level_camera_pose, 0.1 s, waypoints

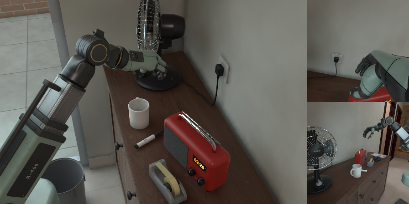R -17 636 910, 19 88 44, 97 -24 6, 41, tips 15 19 125, 21 75 125, 4 75 125, -12 75 122. Camera 977, 0 64 77, 100 1 0
R496659478519588544597476506041t500500500i500500500m500500500r500500500

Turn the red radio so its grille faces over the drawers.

R503665470521591536593470522041t501499500m500499500
